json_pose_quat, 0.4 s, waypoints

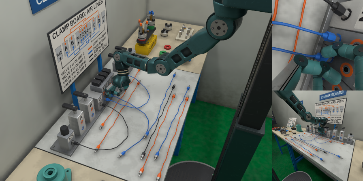R 577 1 41, 39 33 -86, 92 -14 36, 24, tips 0 29 105, 14 8 137, -15 9 136. Base. Camera 29 923 973, 31 -71 -64, -92 -40 0
{"arm": {"position": [0.577, 0.001, 0.041], "rotation": [0.011, 0.707, 0.655, 0.265], "gripper": 0.024, "thumb": [0.000, 0.029, 0.105], "index": [0.014, 0.008, 0.137], "middle": [-0.015, 0.009, 0.136]}, "base": [0.000, 0.000, 0.000]}

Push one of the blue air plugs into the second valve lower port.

{"arm": {"position": [0.551, 0.015, 0.056], "rotation": [0.059, 0.637, 0.701, 0.315], "gripper": 0.021, "thumb": [0.000, 0.001, 0.126], "index": [0.022, 0.013, 0.136], "middle": [-0.023, 0.014, 0.136]}}
